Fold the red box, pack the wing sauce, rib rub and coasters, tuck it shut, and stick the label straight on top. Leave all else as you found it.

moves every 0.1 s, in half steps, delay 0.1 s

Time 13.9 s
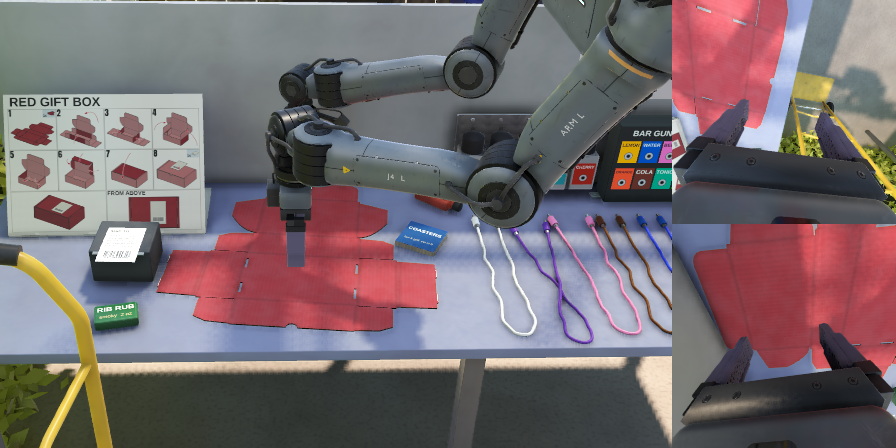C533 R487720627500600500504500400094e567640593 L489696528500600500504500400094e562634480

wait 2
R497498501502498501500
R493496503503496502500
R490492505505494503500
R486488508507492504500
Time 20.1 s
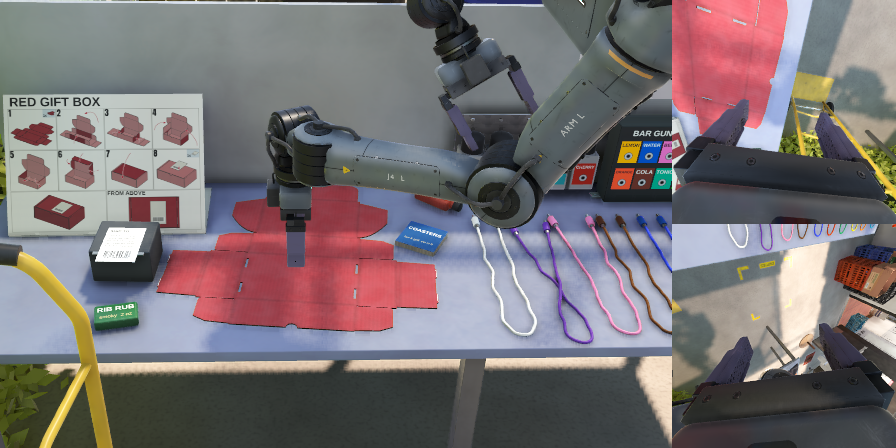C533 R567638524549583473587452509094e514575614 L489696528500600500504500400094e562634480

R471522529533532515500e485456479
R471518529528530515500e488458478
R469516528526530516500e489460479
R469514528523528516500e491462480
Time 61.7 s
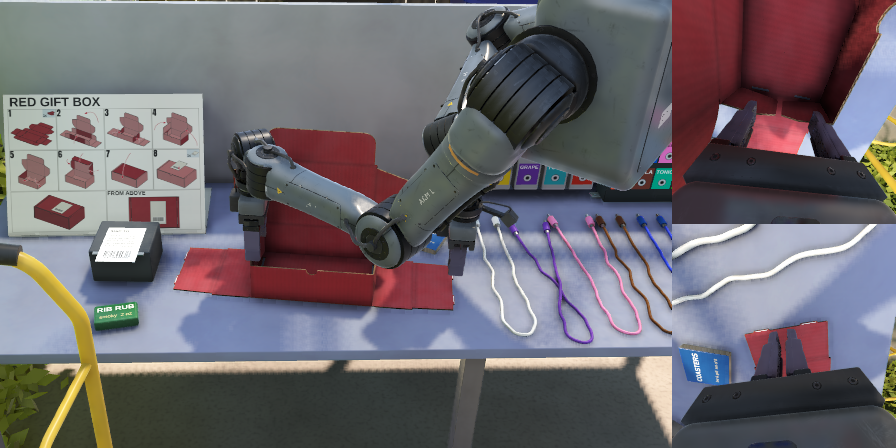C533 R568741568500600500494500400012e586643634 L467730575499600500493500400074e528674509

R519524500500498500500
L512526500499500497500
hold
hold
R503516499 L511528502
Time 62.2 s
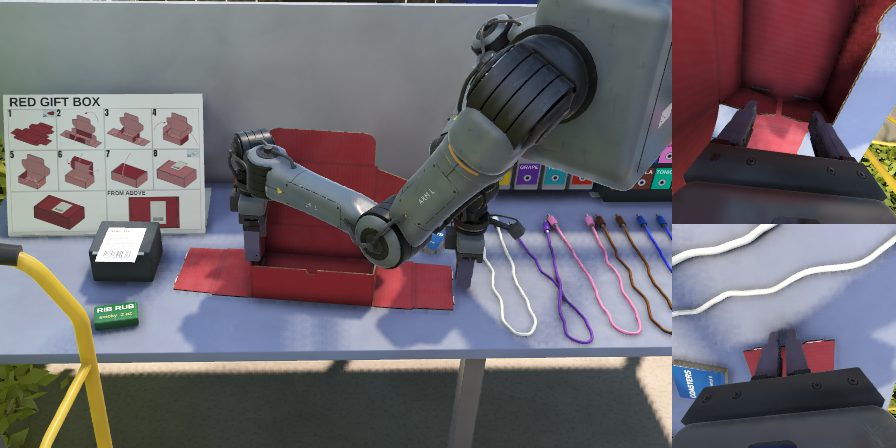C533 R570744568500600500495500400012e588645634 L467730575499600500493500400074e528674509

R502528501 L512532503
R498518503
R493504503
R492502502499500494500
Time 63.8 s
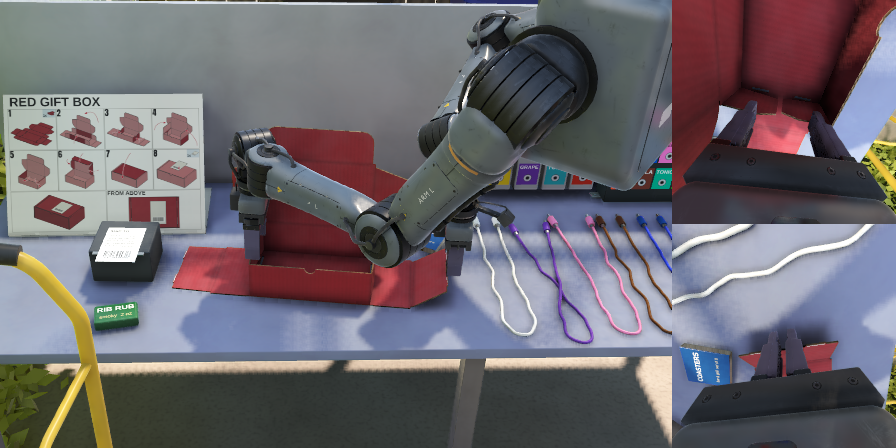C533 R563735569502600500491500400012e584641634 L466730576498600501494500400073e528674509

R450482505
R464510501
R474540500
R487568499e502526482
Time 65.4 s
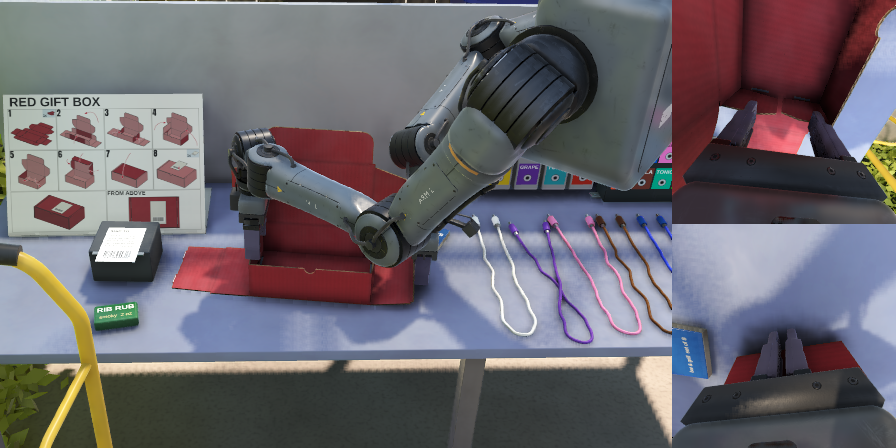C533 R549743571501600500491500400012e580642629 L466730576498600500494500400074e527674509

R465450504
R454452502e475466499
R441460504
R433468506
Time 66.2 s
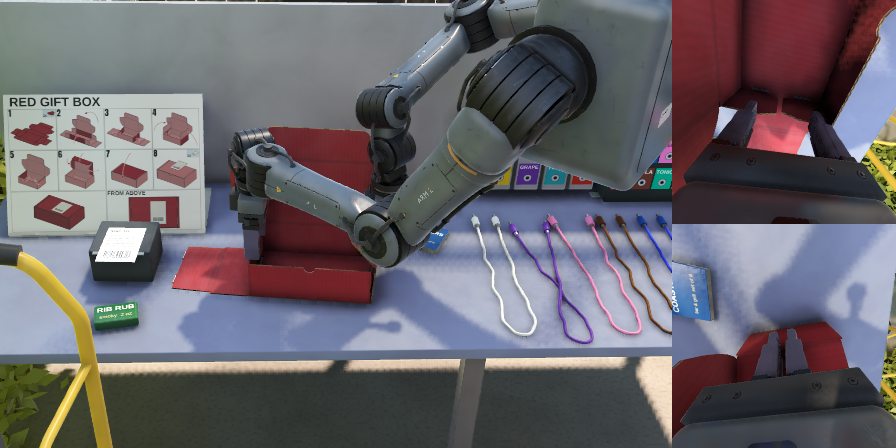C533 R528726573501600500491500400012e569628625 L466730576498600500494500400074e527674509

R450506502e483496478
R456528503502500504500
R480550525512500500500
R491564546522500499500
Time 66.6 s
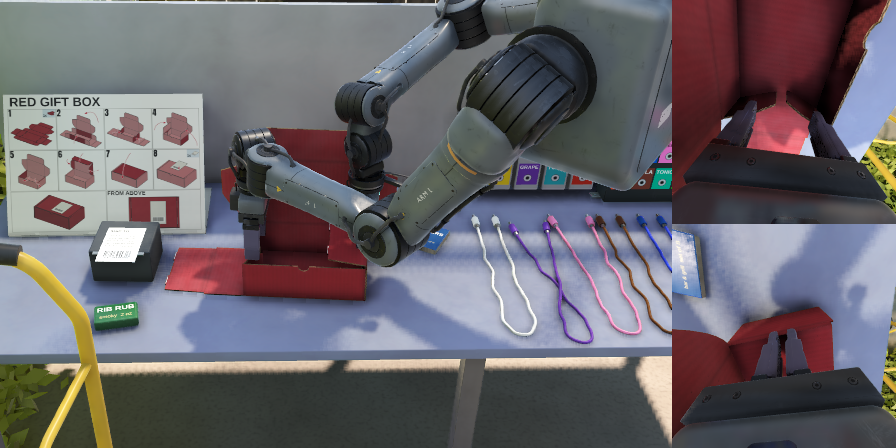C533 R519727574501600501492502400012e565628619 L466730576498600499493499400074e527674509

R497580555529502499500
R506502499500500500500 L507502500500500500500
hold
hold
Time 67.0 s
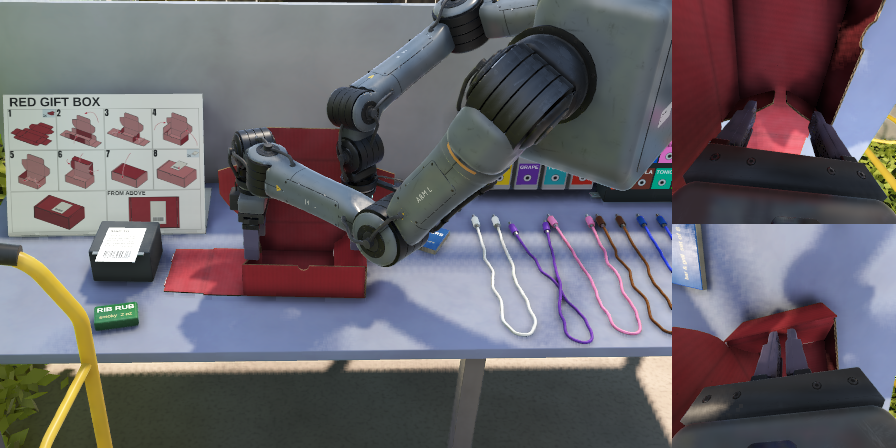C533 R517728576502600504492504400012e564628618 L467729576497600499493498400074e527674509

hold
hold
hold
R498506503499494502500 L506518501502500497500
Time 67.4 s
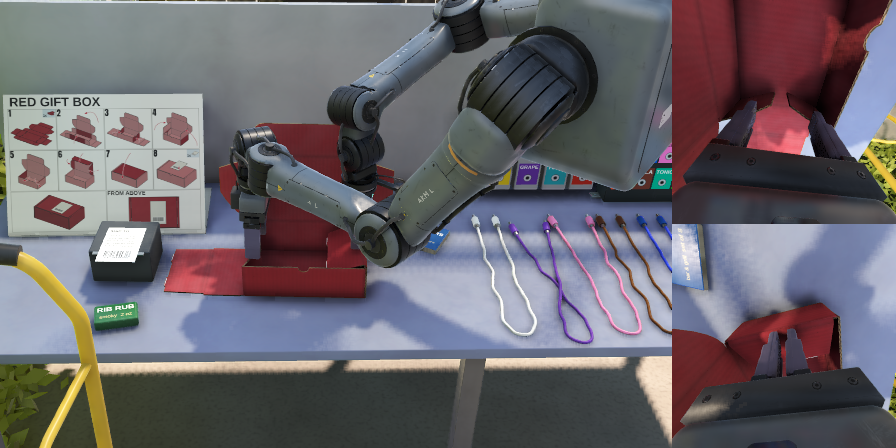C533 R517728576502600504492504400012e564628618 L467729576497600499494499400074e527674509

R490506508496490502500 L509528501
R485504512495490504500 L513540498501500494500
R486506510495490504500 L519548495
R492518505 L519550493
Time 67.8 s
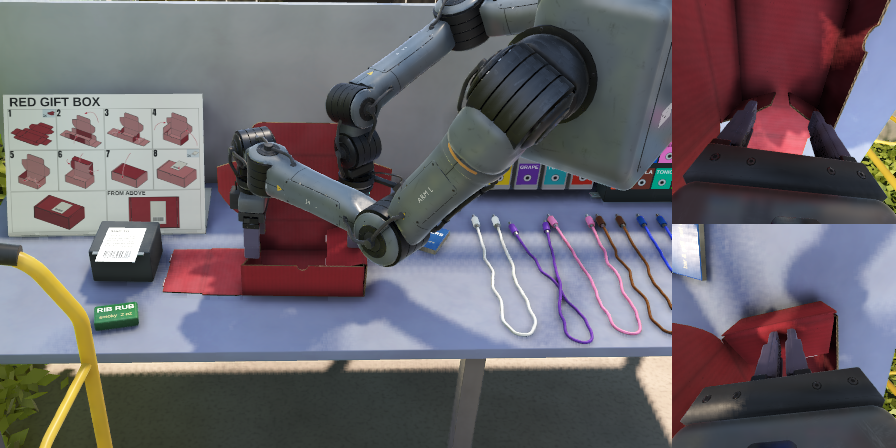C533 R514728578500600501499501400012e565627620 L466730577498600501494501400073e528674510

R497528505
R498536522512500500500 L518550490497500493500
R502550546524500499500
R513564551530500497500
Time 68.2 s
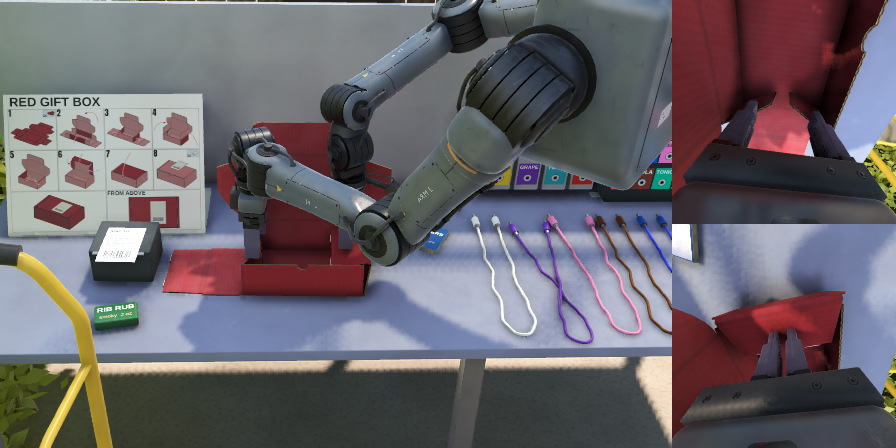C533 R510731580499600505500505400012e563629615 L466730577499600501493501400073e528673510

R512562533529500499500
R509546515526500500500
R508532514523500500500
R509518508514500499500
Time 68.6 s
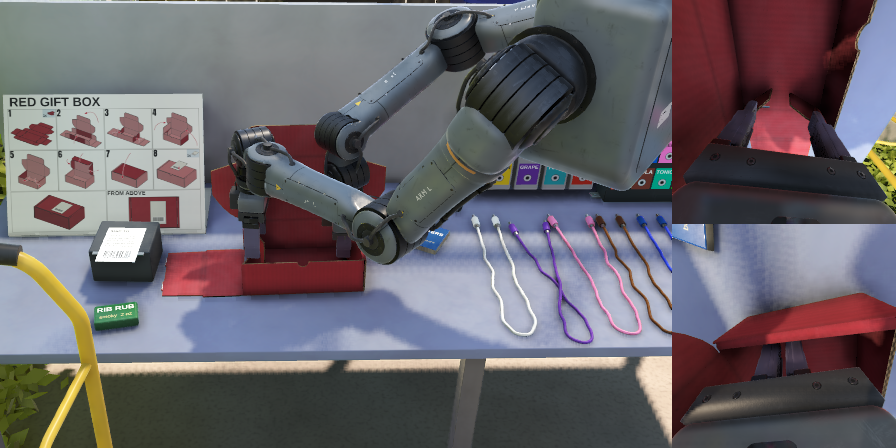C533 R510742588500597525500525403012e560635604 L466730577499600500493500400073e527673510

hold
hold
hold
R511502505500496500500
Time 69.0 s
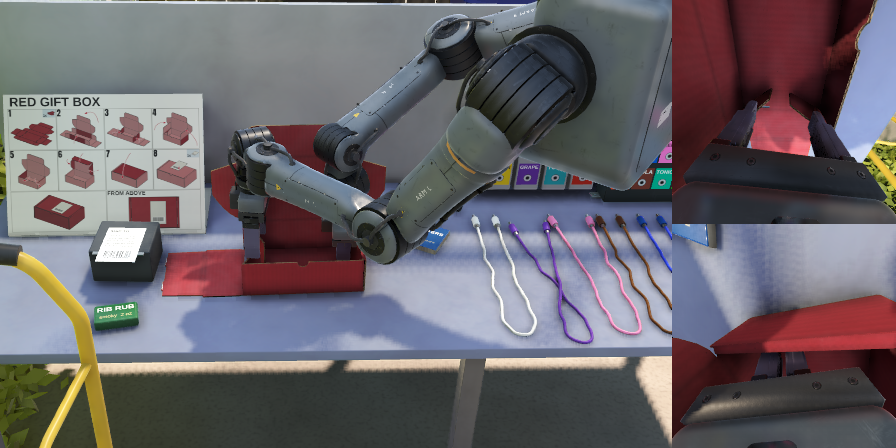C533 R510743589500596530500530404012e560635603 L466730577499600500493500400073e527673510

R512502515500490500500e501490517
R513502520500488500500
R515502518500490500500
R519500512501494498500
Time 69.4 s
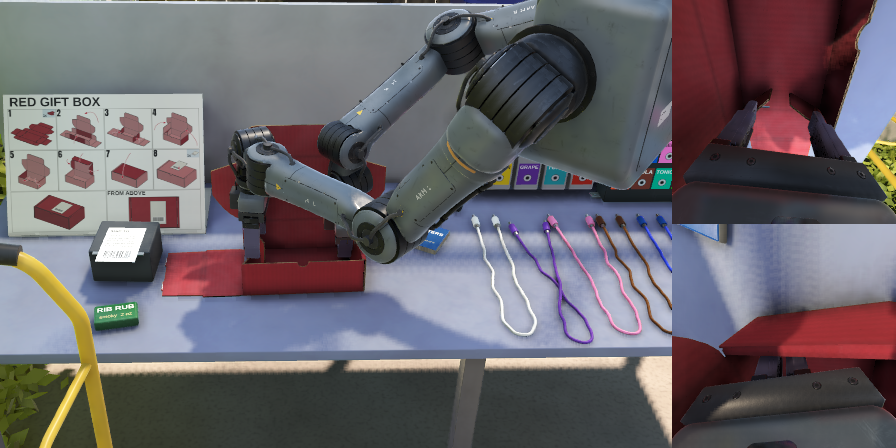C533 R511743593496595530506530405012e561633608 L466730577499600500493500400073e527673510

R526498504504498498500
R531498503
R530496504505500496500
hold
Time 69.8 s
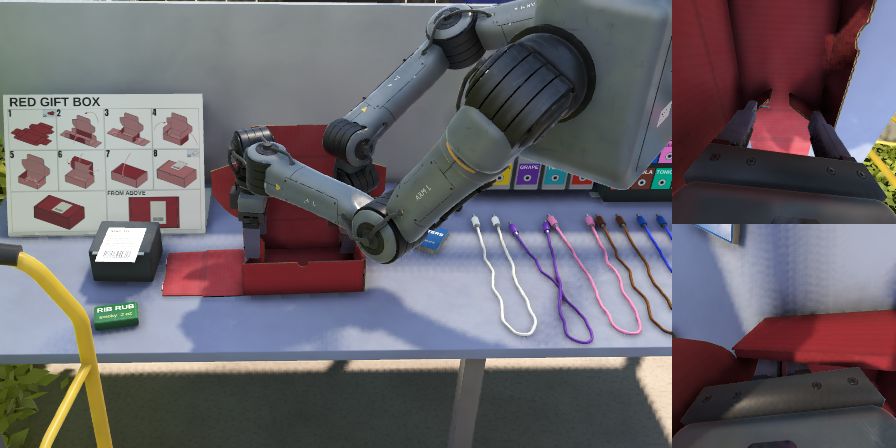C533 R512742594495595531508532405012e561632609 L467730577499600500493500400073e527673510

R525500506
hold
R523502505501498498500
hold
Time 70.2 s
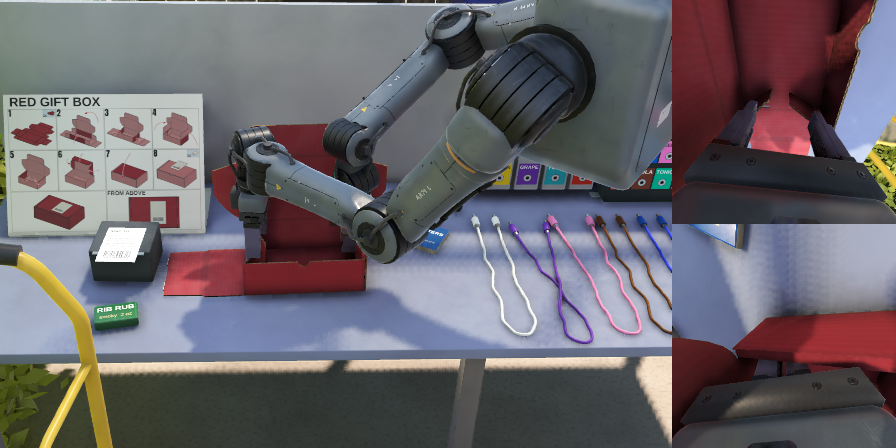C533 R513742594496594533508533406012e561632609 L467730578499600500493500400073e528673511

hold
R523510505510500499500
R522518506519500500500
R524526503514500499500
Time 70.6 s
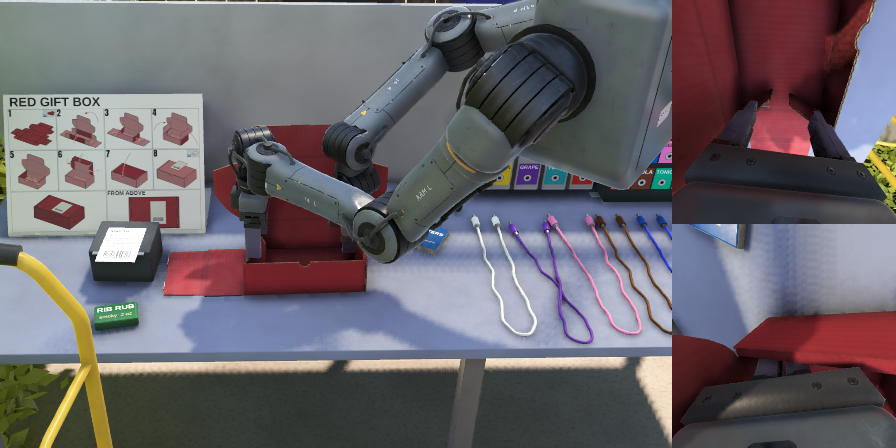C533 R513742595496592539507539408011e560634605 L467730578500600500493500400073e528673511

R526536500 L513546487
R525542497
R524546499
hold
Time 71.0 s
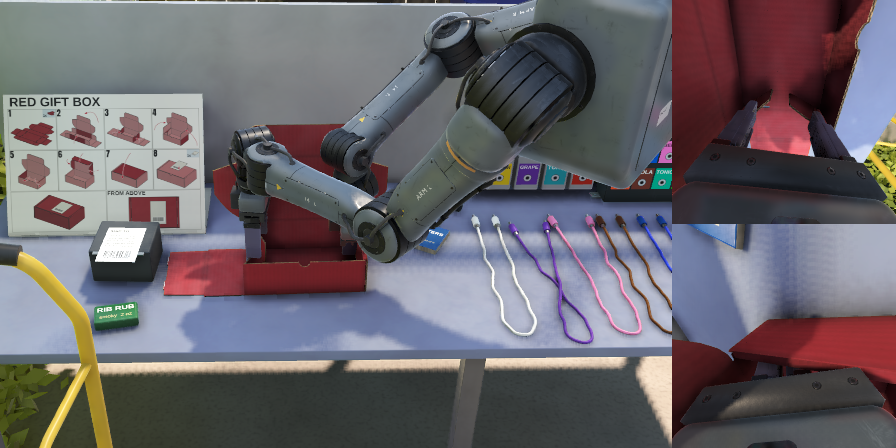C533 R513744595498593537507537407011e561635605 L467730578500600500493500400073e528673510

R525540501
hold
hold
hold
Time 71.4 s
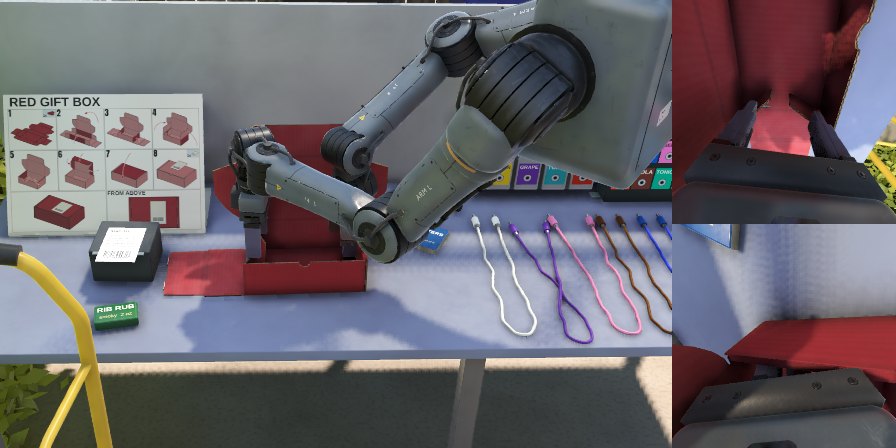C533 R513745594498594534508534406012e561635606 L467730578500600500493500400073e528673510

R518528504 L509540489
R514518504 L504534493
R507510504 L500526496
R502502504 L494520499
R499490502 L485512498
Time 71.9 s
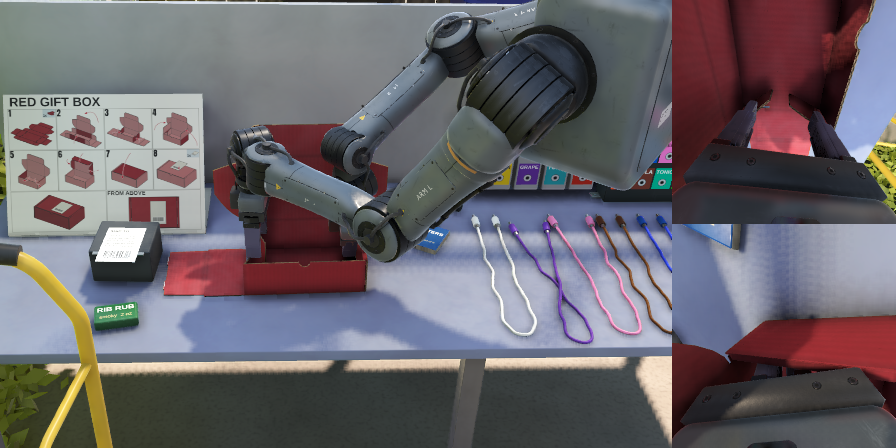C533 R513744594498593536508536407012e560635605 L467730578501600500493500400073e527672512

R495484497510500504500 L480506497
R496488483493500500500 L486502496500492500500
R500498469475500499500 L494498499500488500500
R501506468468500499500 L497494501500488500500
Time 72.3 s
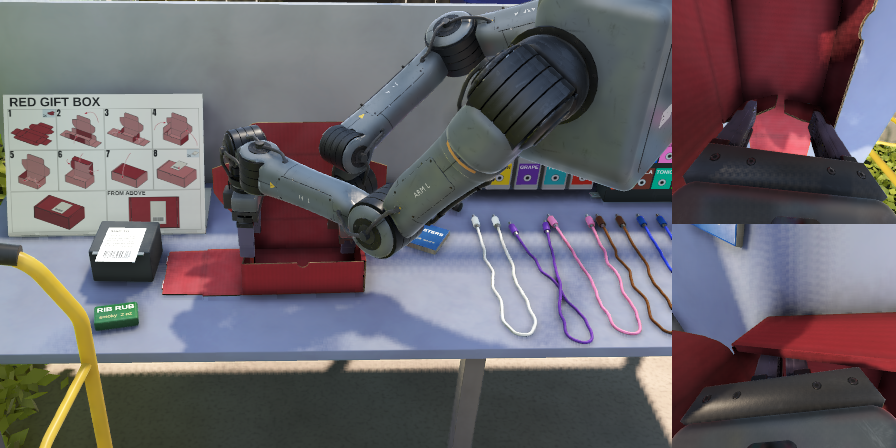C533 R512742592498594533508533406012e561633608 L464729577501600501496501400074e525671512

R502508466466500498500 L496490502500488500500
R501506463464500497500 L497492501500486500500
R500504465466500498500 L497492501500488500500
R501504479479500499500 L498496499500494500500
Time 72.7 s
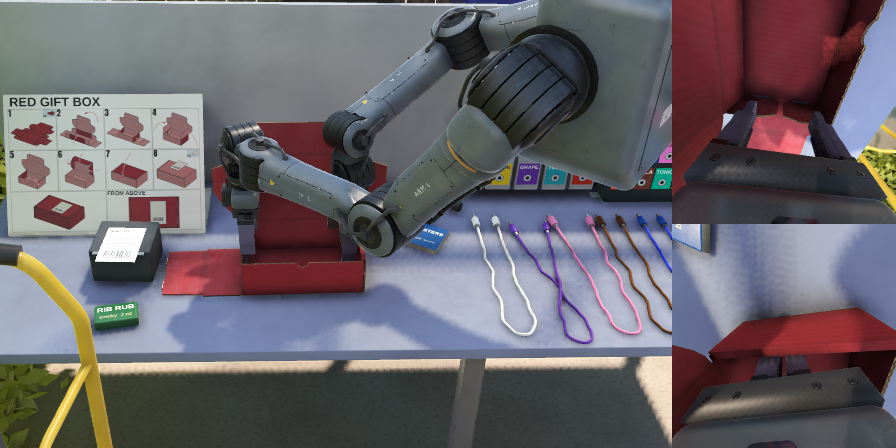C533 R513743584499600507508507401012e565634615 L463727577501600501506501400074e525671513

R500502493493500500500
R499502497
hold
hold
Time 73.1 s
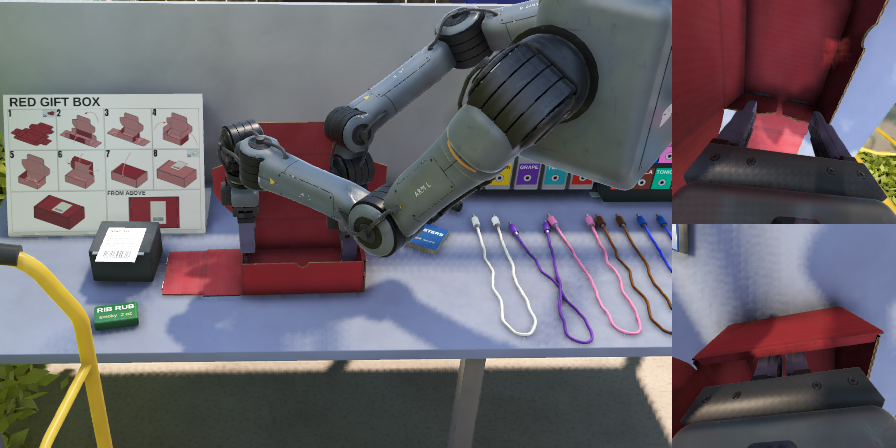C533 R513743582499600501508501400012e566635616 L463727577501600501508501400074e525671512

hold
R499502502
L498502499
hold
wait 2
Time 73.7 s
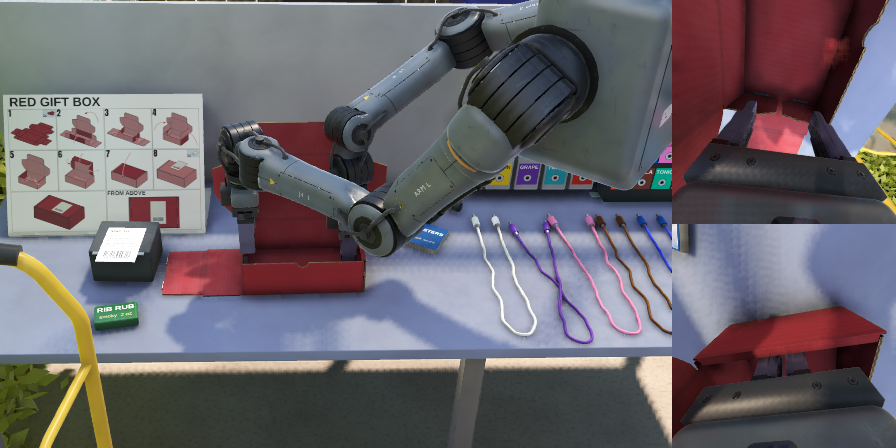C533 R513743583499600501508501400012e566635616 L463727577501600501508501400074e525671512

R500504500500500500540 L494498499500500500460
R501508498500500500540 L487496499500500500460
R501510498500500500540 L481494500500500500460
R501510498500500500540 L481494500
R501510498500500500540 L482496498500500500460
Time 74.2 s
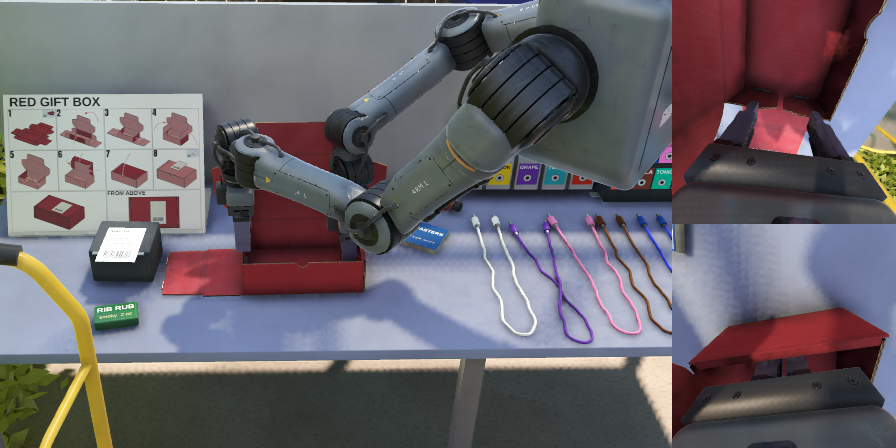C533 R513745582500600501508501400013e566636615 L460726577501600501508501400056e522669513

R501510498500500500540 L482496498499500502464
R501512498500500500540 L480498497
R503514499500500500531 L478500498
R502516501 L478500498
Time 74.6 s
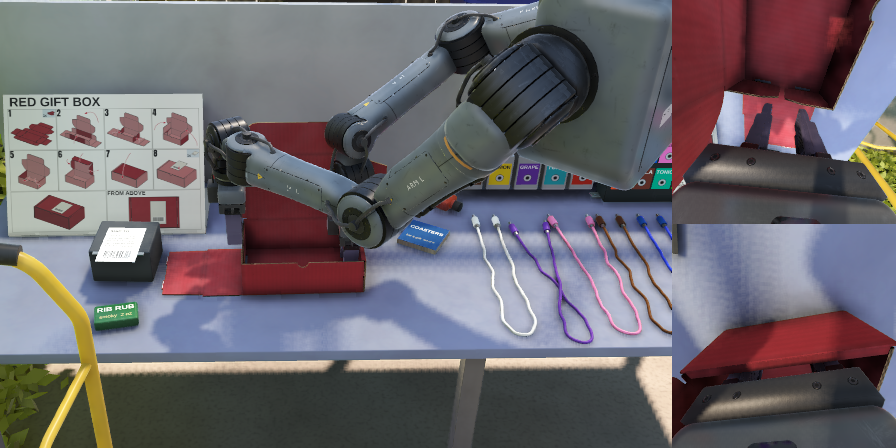C533 R513747582500600501508501400070e566637614 L455725576501600500508500400024e519667514

R507518497 L481502493
R523518489 L487510480
R542518477 L493516470
R558520470501498498500e516508517 L500522465
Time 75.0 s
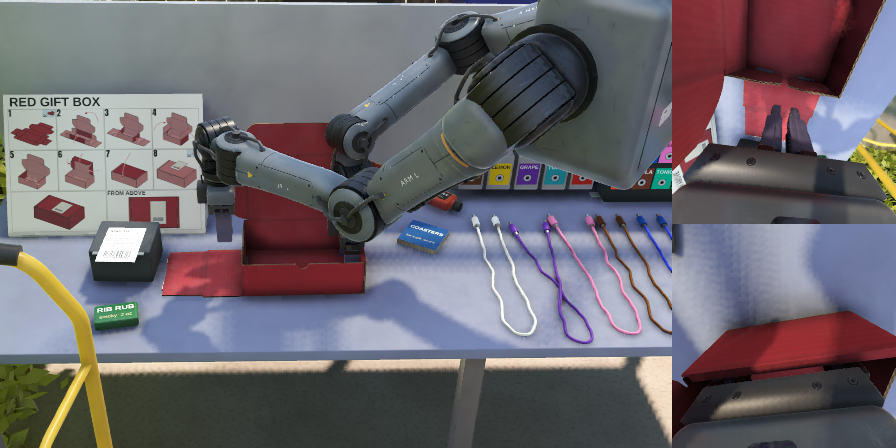C533 R515747581499600500508500400080e568638616 L451726574500600500508500400012e517666512

R560520471 L502522466501498498500
R504502498500500500500 L504502498500500500500
hold
hold
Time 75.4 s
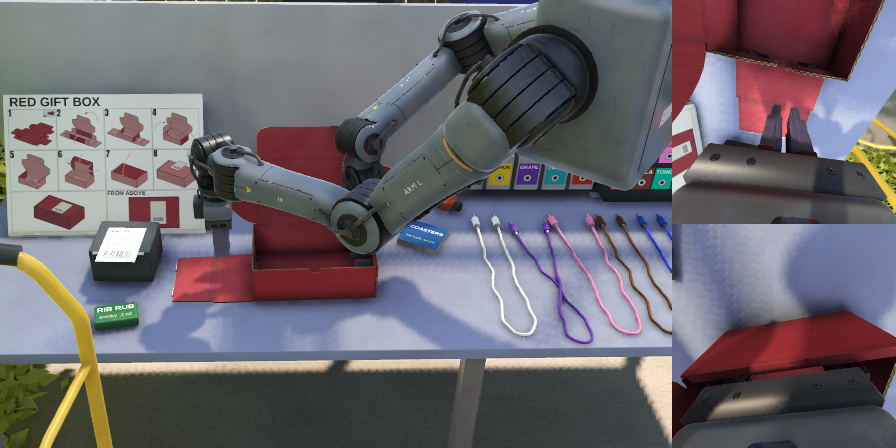C533 R519747578499600500508500400080e568638617 L451728571500600501508501400012e518668511

hold
hold
R501500498
R502498489 L497500498
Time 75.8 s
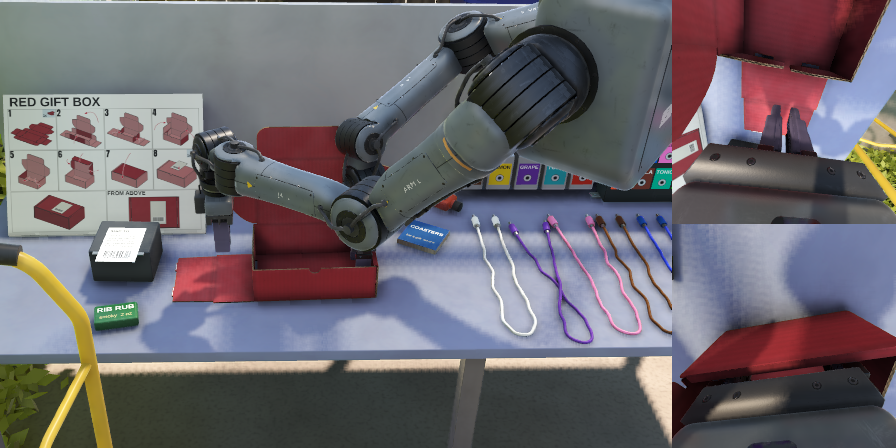C533 R519747579499600500508500400080e568638617 L451728571500600500508500400012e518667511

R503494480 L491500495
R502490478 L487498494
R505490477499500497500 L488498493500498500500
R519494477 L495504485
